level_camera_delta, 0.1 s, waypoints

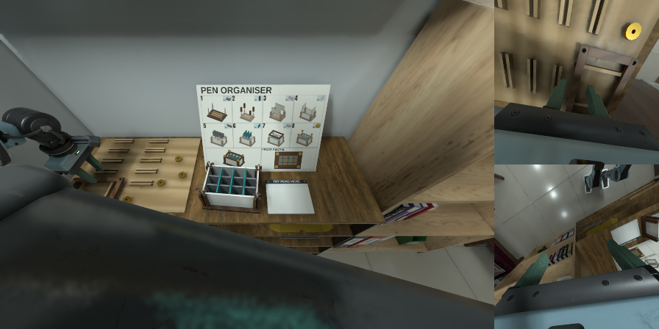R 366 182 56, 0 100 0, -97 0 26, 110. L -510 476 316, 0 100 -1, 1 -1 -100, 38. Base. Head 15 53. Camera 541, 0 80 60, 100 0 0

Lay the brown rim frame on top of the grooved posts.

R500500500 L499513499500500500500 B500501500 E497500
